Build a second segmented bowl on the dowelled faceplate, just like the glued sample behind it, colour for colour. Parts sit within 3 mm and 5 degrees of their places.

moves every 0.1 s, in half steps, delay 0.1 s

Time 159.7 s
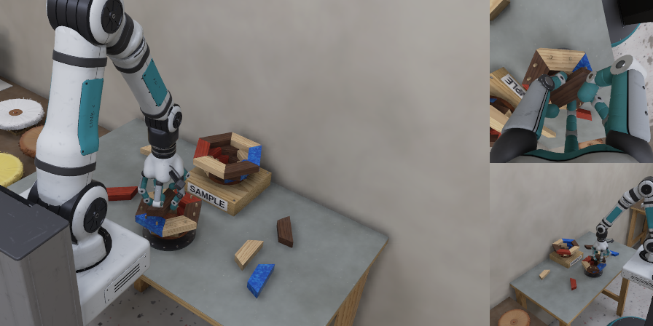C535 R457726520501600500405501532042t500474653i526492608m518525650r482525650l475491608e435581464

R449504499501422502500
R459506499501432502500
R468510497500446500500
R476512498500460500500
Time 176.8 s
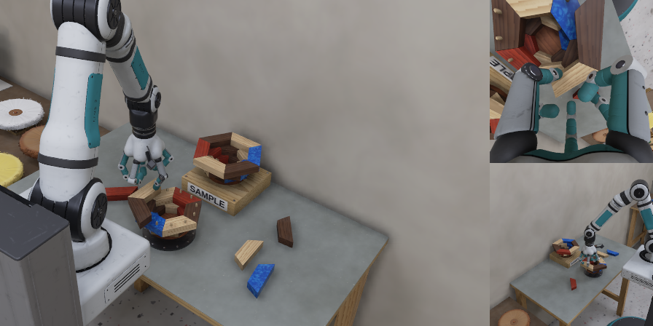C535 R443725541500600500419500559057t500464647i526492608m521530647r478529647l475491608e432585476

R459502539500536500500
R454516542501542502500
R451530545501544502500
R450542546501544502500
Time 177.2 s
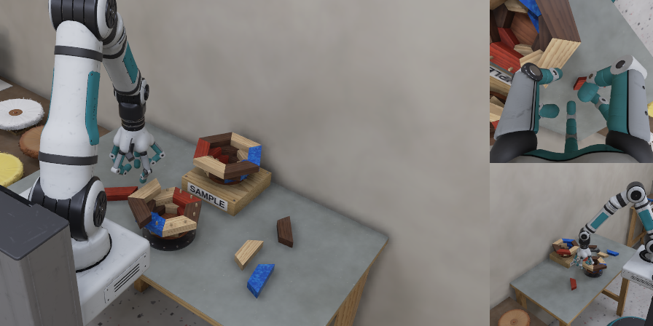C535 R434727550500600500438500579057t500464647i526492608m521530647r478529647l475491608e429588481

R450548546500546500500
R454552542500544500500
R458552537501538502500
R466546531503532500500
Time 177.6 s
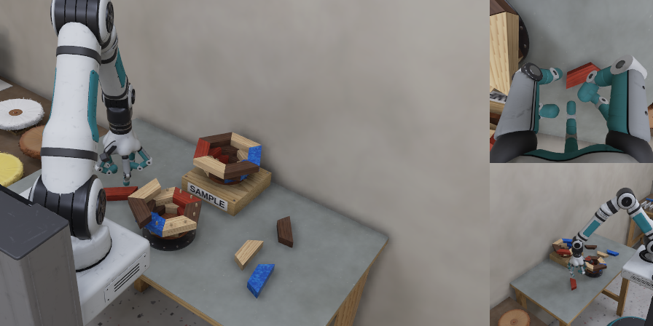C535 R425736560501600499464501593057t500464647i526492608m521530647r478529647l475491608e425596494

R473536523503524500500
R486520511501514502500
hold
hold
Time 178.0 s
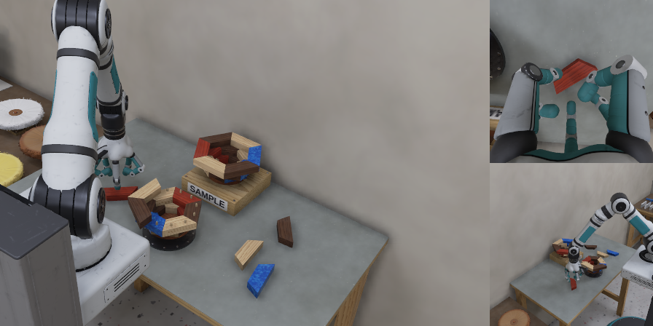C535 R419745565500600499481501598057t500464647i526492608m521530647r478529647l475491608e422602501

hold
R500512497
R502528499
R502538499
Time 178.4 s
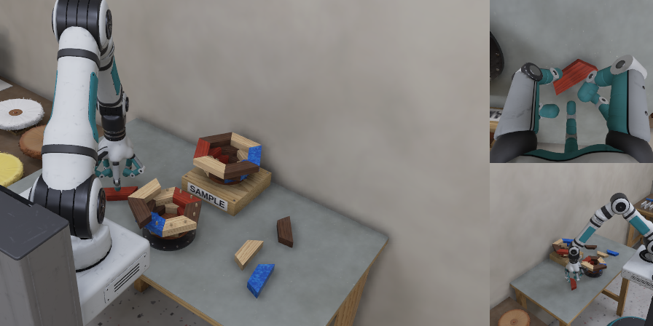C535 R419747565500600500481500598057t500464647i526492608m521530647r478529647l475491608e423603502

R502542499
R500540497
R500532497
R500518497
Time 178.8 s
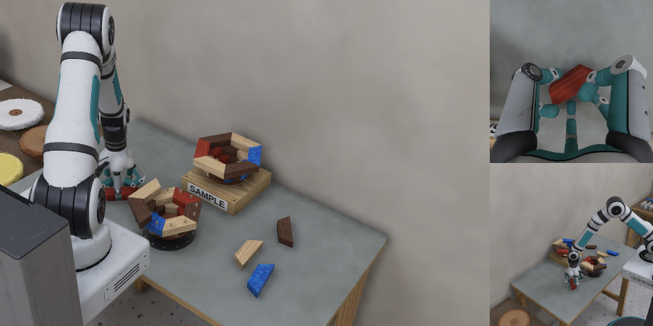C535 R419756565500600500481500598057t500464647i526492608m521530647r478529647l475491608e422608507

hold
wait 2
Rt500503501m499498501r502498501
hold
Rt500503501
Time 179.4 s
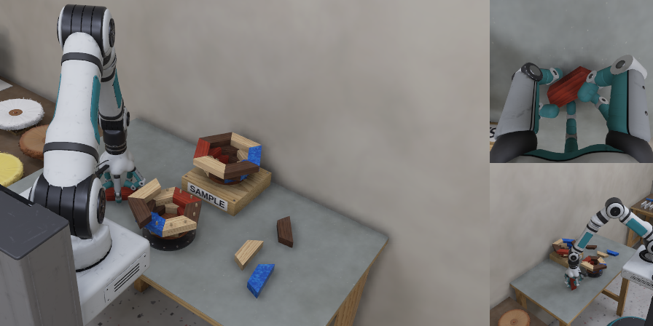C535 R419757565500600500481500598056t500464647i526492608m521530647r479529647l475491608e422610508

Rt500504501m499498501r501498501
Rm499498501r501498501
Rt500504501
Rt500504501m498498500r501498500
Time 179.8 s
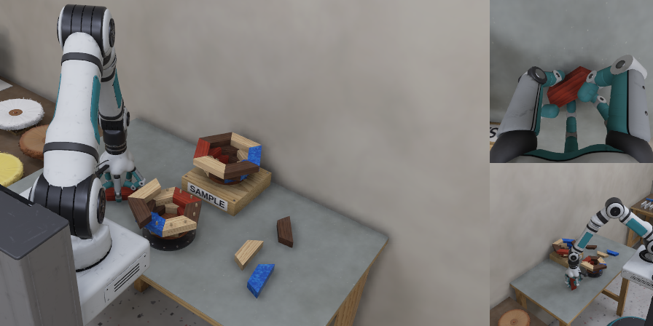C535 R419757565500600500481500598049t500469649i526492608m520527649r480527649l475491608e422610508

Rm498498500r502498500
Rt500504500
Rt500504500m499498500r502498500
Rt500504500m499498500
Rt500504500r501498500
Rt500504500r501497500
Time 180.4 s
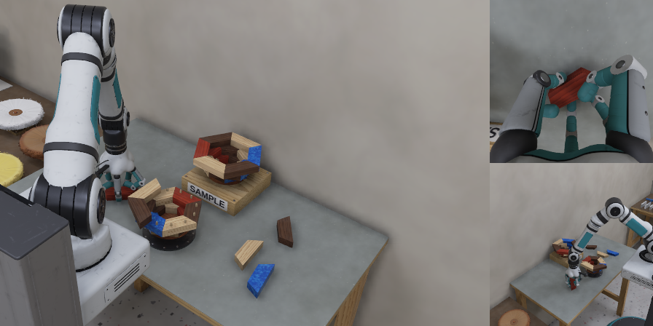C535 R419757565500600500481500598042t500473650i526492608m518525649r482525649l475491608e422610508

R500490497t500504500m499498500
R500482497
R500470497t500504500
R503458498
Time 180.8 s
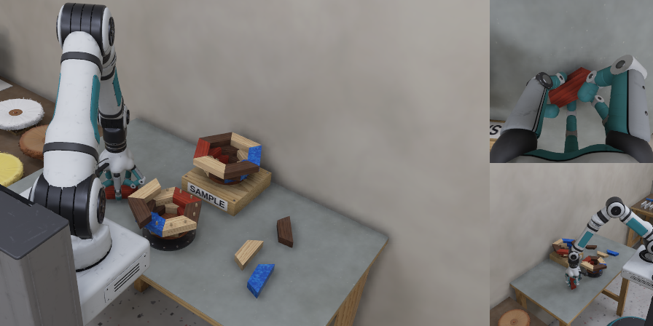C535 R419755565500600500481500598042t500474651i526492608m518525650r482525650l475491608e422609507

R514448499
R530444500500504500500
R546440500500506500500
R556438498500506500500
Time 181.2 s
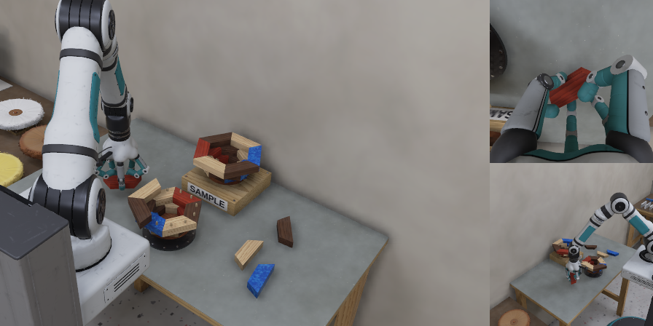C535 R423744565500600500483500599042t500474652i526492608m518525650r482525650l475491608e424603502

R566438495500508500500
R573440490500510500500
R575444483500512500500
R576450477499512498500
